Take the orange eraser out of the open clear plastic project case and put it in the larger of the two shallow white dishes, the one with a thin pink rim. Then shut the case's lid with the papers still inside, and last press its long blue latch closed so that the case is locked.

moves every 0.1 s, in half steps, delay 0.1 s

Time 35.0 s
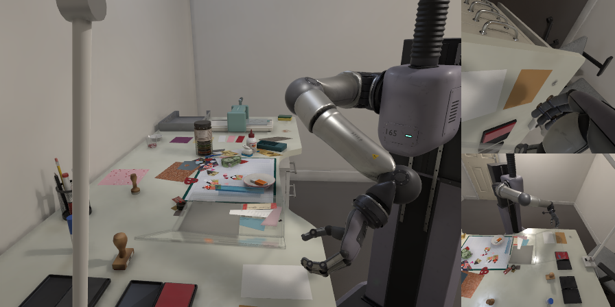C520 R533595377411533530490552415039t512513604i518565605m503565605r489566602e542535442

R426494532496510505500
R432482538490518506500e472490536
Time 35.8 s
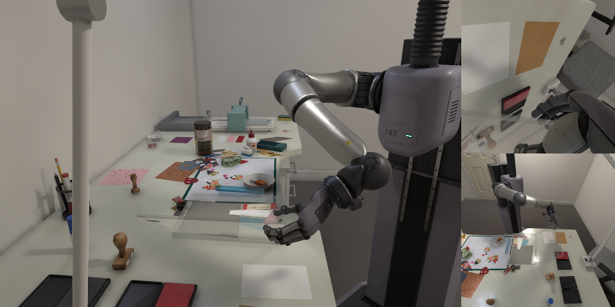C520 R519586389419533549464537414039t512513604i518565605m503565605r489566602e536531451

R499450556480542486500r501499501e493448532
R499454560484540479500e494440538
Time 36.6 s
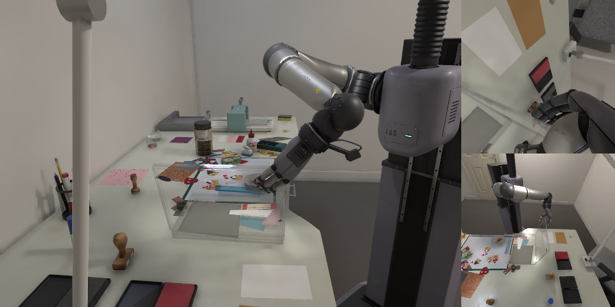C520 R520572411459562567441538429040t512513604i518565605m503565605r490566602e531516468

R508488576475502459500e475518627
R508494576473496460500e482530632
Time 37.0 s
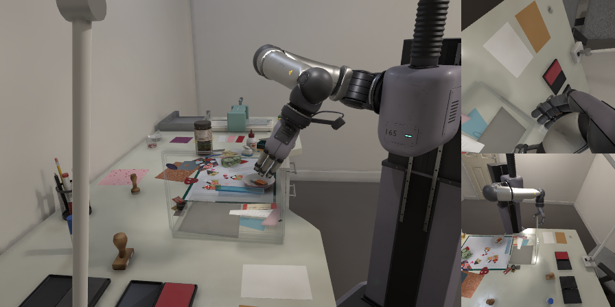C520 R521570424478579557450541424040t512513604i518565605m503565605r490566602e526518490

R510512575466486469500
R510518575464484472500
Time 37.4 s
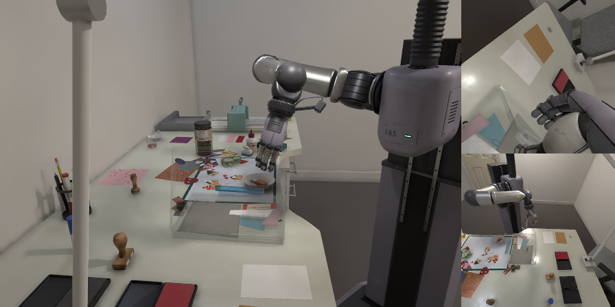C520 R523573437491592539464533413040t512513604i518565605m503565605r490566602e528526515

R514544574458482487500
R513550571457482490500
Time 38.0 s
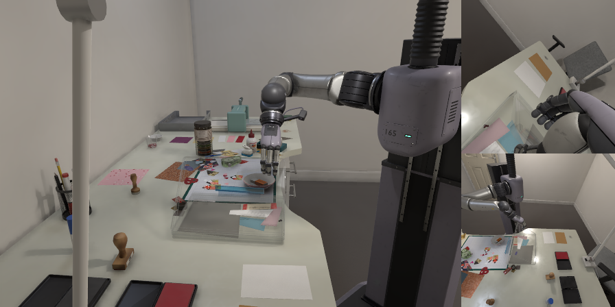C520 R526586455498600500482499402040t512513604i518565605m503565605r490566602e552543548

R508576546454496508500
R506576540457500508500
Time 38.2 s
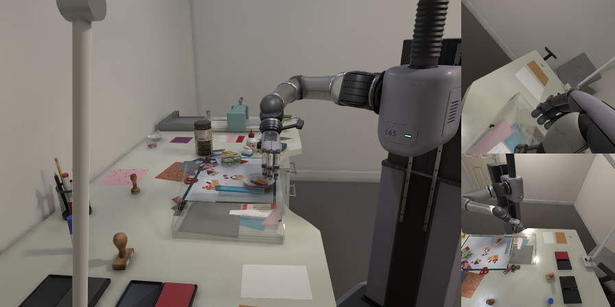C520 R527592459498599485485485402040t512513604i518565605m503565605r490566602e563547554

R503566530460502506500e571538515
R502554524464502506500e558548504
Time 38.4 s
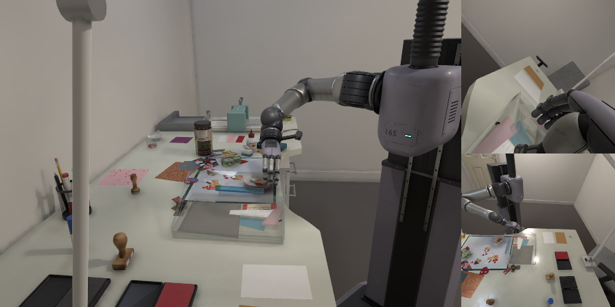C520 R528598463496596471486471405040t512513604i518565605m503565605r490566602e572550557

R502540515473500506500
R501530511480500505500
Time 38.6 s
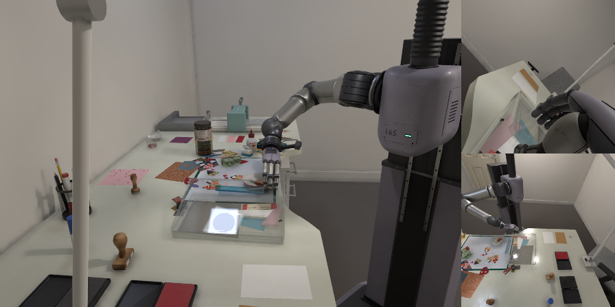C520 R528604465494592460485460410040t512513604i518565605m503565605r490566602e577554558

R502520508
R503516510495500503500
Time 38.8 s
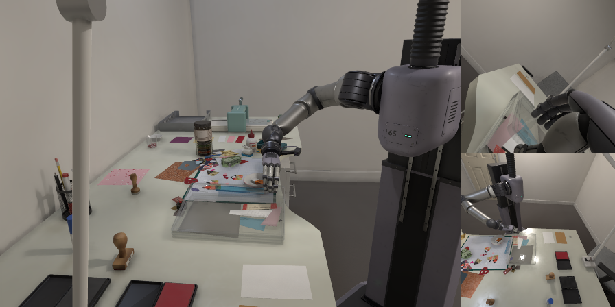C520 R528606466493589454486454413040t512513604i518565605m503565605r490566602e581559558

R503512510
R503508510t501501500
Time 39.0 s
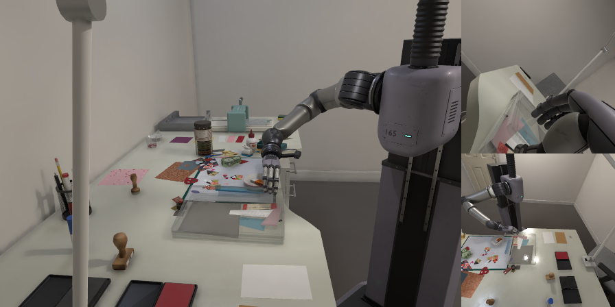C520 R528608467492587452486451414040t512513604i518565605m503565605r490566602e583561558

R502504508
R501504506
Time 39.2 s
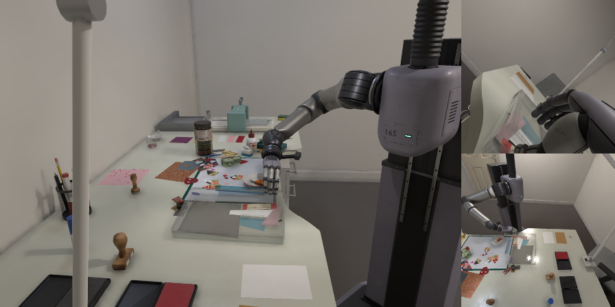C520 R528609468492587452486451414040t512513604i518565605m503565605r490566602e584562557

R501506506
R501506506
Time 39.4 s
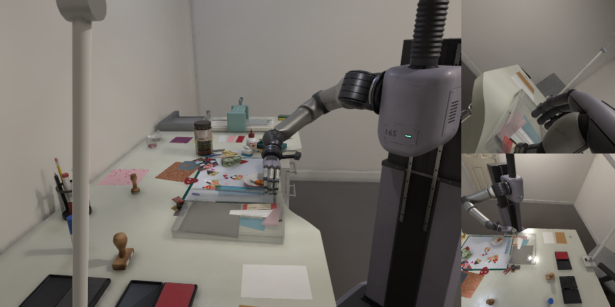C520 R528609469492587452486451414038t513514604i518565605m503565605r490566602e585562558

R502502512
R503498514t500497501
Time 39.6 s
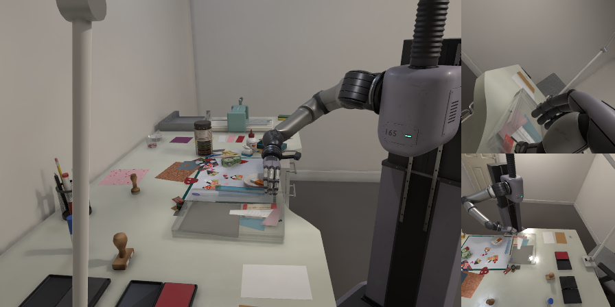C520 R529610469492587452486451414036t513516604i518565605m503565605r490566602e586562558

R502494512t500498500
Rt500499500
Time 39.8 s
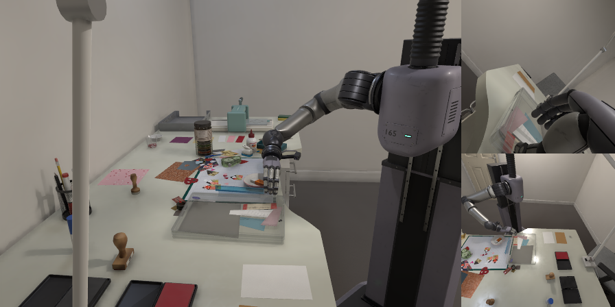C520 R529610471492587452486451414039t513514605i518565605m503565605r490566602e587562558

hold
hold
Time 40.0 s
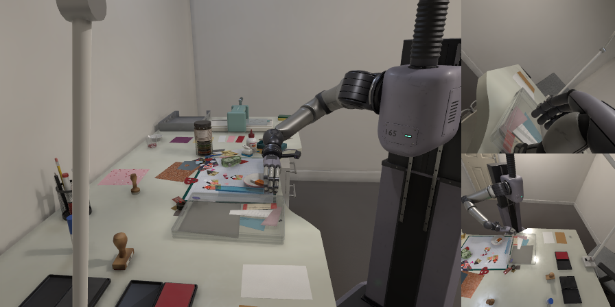C520 R529609472492587452486451414039t513513605i518565605m503565605r490566602e588562558

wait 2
R500500496
R499500494
hold
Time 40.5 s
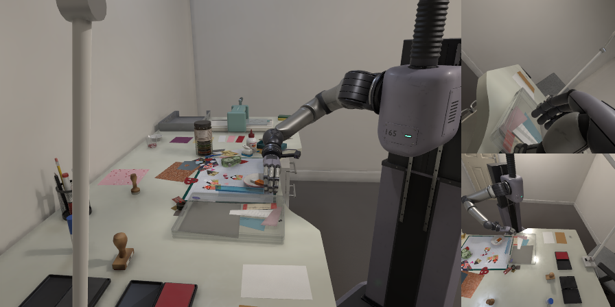C520 R529609472492587452486451414040t513513605i518565605m503565605r490566602e588562558

hold
hold
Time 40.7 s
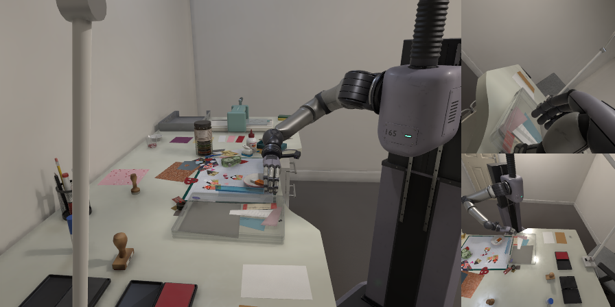C520 R529609471492587452486451414040t513513605i518565605m503565605r490566602e587562558

R500490512t500496500i500504500m500504500r500504500
R496482525t500488500i500513500m500513500r500512500
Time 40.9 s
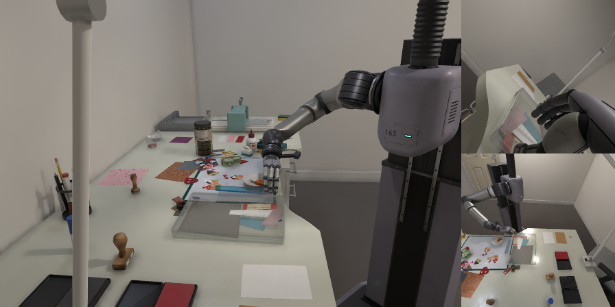C520 R529609471492587452486451414040t513513605i518565605m503565605r490566602e587562558

R479476537t500480500i500520500m500520500r500517500
R459478537t500480499i500520499m500520500r500517500
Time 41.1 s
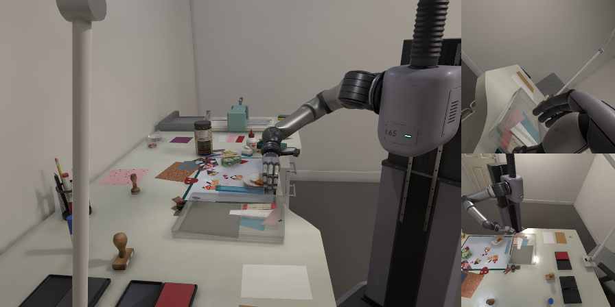C520 R528608474492587452486451414054t513506605i518573606m503573606r490573602e589562558

R436486529
R420492517r500507500
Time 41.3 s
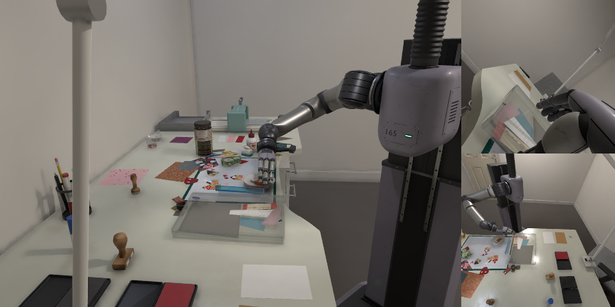C520 R524606478492587452486451414081t513493604i518587605m503586606r490584602e589561558

R415498509r500505500
R419502502r500503500
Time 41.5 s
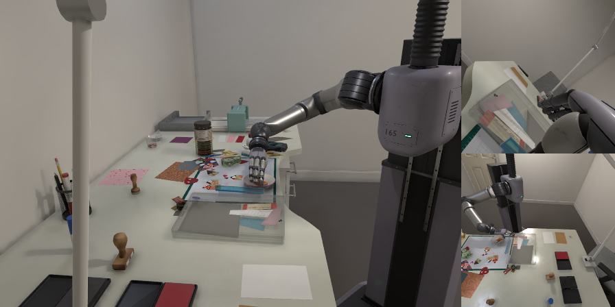C520 R517605479492587452486451414081t513490603i518588605m503589606r490588602e584562557

R435508491500500500500
R455510477
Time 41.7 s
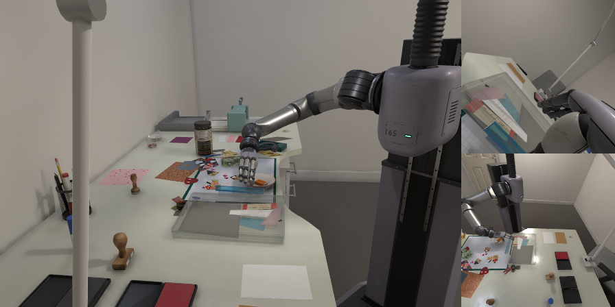C520 R510606479492587452486451414081t513490603i518588605m503589606r490590602e578562556

R474506466
R487496461
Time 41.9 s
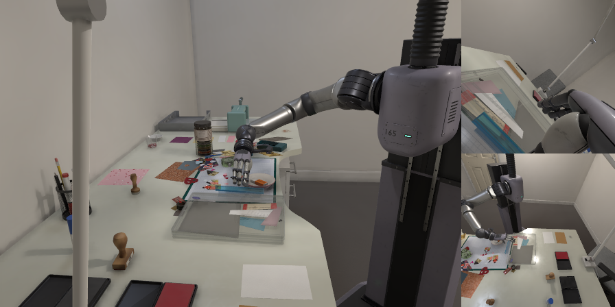C520 R506607477493587451487451414081t513490603i518588605m503589606r490590602e573562555

R494488460
R494484462
